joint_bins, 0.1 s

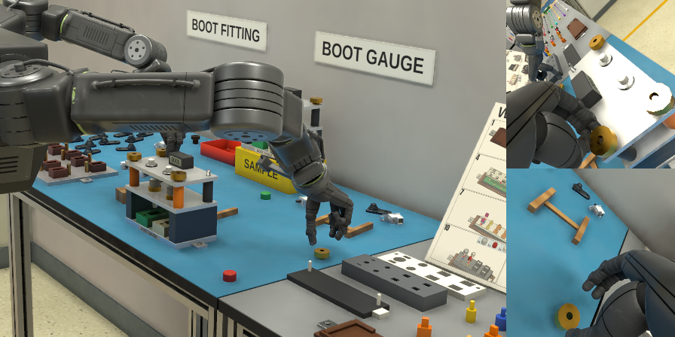R joints 103 51 -124 100 58 -40 62, 589 -243 43, 0 0 -100, 99 11 0, 42, tips 13 13 105, 20 67 106, 5 67 105, -9 34 55, -18 33 50. L joints 108 49 -111 114 117 -45 -34, 449 86 138, 1 -1 -100, -8 100 -1, 0, tips 4 -45 97, 18 -53 105, 6 -47 104, -8 -36 47, -18 -35 43. Torso joints 653. Base. Camera -308 -1333 549, 54 80 -27, 83 -55 4

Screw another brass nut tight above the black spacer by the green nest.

128 128 128 128 128 128 128 132 128 128 128 128 128 128 128 128 128 128 128 128 128 128 128 122 124 135 120 136 115 106 0 128 128 128 128 128 128 128 128 128 128 128 128 128 128 128 128 128 128 128
